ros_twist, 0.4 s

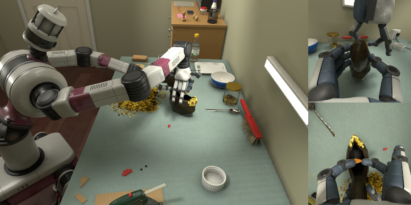R 778 -444 142, 4 -19 -98, -98 -18 0, 13, tips 0 -18 130, 23 88 141, 0 12 131, -23 81 144. L 770 -350 151, 38 -92 -11, -92 -39 -1, 40, tips 0 30 145, 23 -27 146, 0 -28 147, -23 -27 147. Camera 20 -1050 791, 53 60 -60, 75 -66 1

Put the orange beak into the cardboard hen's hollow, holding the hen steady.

right_twist: {linear: {x: 0.012, y: 0.023, z: -0.068}, angular: {x: -0.04, y: 0.00, z: 0.03}}
right_gripper: {position: 0.000}
right_thumb: {thumb_x: 0.000, thumb_y: 0.000, thumb_z: 0.000}
right_index: {index_x: 0.000, index_y: 0.000, index_z: 0.000}
right_middle: {middle_x: 0.000, middle_y: 0.000, middle_z: 0.000}
right_ring: {ring_x: 0.000, ring_y: 0.000, ring_z: 0.000}
left_twist: {linear: {x: 0.001, y: 0.002, z: 0.000}, angular: {x: 0.00, y: 0.00, z: 0.01}}
left_gripper: {position: 0.025}
left_thumb: {thumb_x: 0.000, thumb_y: 0.000, thumb_z: 0.000}
left_index: {index_x: 0.000, index_y: 0.000, index_z: 0.000}
left_middle: {middle_x: 0.000, middle_y: 0.000, middle_z: 0.000}
left_ring: {ring_x: 0.000, ring_y: 0.000, ring_z: 0.000}
